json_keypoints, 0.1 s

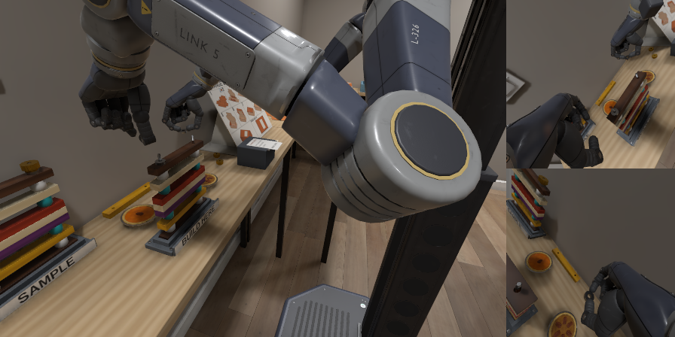R 539 116 184, 0 0 -100, 94 35 0, 5, tips 17 33 106, 18 61 109, 6 44 64, -10 42 57, -22 42 52. L 443 376 260, -4 -5 -100, -91 42 1, 18, tips 17 -24 106, 17 -70 108, 6 -44 74, -10 -41 65, -21 -39 60. Base. Camera 131 684 412, 31 -84 -44, -94 -35 2
{"right": {"points": [538.9, 116.2, 303.6, 526.8, 111.5, 183.7, 550.5, 120.5, 183.6], "thumb": [17.1, 32.5, 105.9], "index": [18.3, 61.3, 109.0], "middle": [6.3, 44.5, 64.5], "ring": [-10.4, 42.3, 57.1], "little": [-21.8, 41.5, 51.8]}, "left": {"points": [447.5, 382.2, 379.4, 425.9, 383.5, 259.8, 460.4, 367.7, 259.4], "thumb": [17.1, -23.9, 106.5], "index": [17.1, -70.0, 108.2], "middle": [6.2, -43.8, 73.9], "ring": [-9.6, -40.7, 65.4], "little": [-21.0, -38.8, 59.6]}, "base": [0.0, 0.0, 0.000]}

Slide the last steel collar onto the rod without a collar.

{"right": {"points": [535.8, 116.9, 305.9, 526.2, 113.3, 185.9, 544.9, 120.4, 185.9], "thumb": [16.7, 35.6, 103.8], "index": [19.0, 56.5, 106.8], "middle": [6.3, 44.6, 64.5], "ring": [-10.6, 42.6, 56.8], "little": [-21.2, 40.6, 52.5]}, "left": {"points": [447.1, 379.9, 380.2, 425.4, 381.5, 260.6, 460.0, 365.6, 260.2], "thumb": [17.1, -23.6, 107.1], "index": [17.1, -70.0, 108.1], "middle": [6.2, -43.8, 74.0], "ring": [-9.7, -40.7, 64.8], "little": [-20.7, -38.7, 59.6]}, "base": [-0.1, -0.2, 0.000]}
